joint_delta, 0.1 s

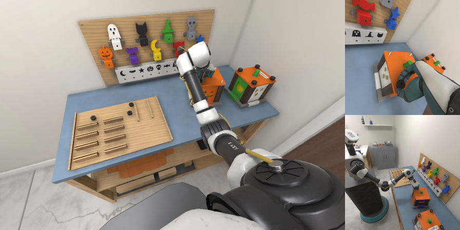R joints 39 22 85 -12 -100 53, 545 -472 184, 5 1 -100, 39 -92 1, 19, tips 13 27 124, 23 62 125, 6 61 125, -10 43 56, -22 42 51. Torso joints 346. Base. Head -29 49. Camera 79 -41 642, 55 -31 -77, -48 -88 2

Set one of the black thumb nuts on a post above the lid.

R497501503506504491485t504512497i499493498m500494498r500500500l501499501 B500500500 E500499
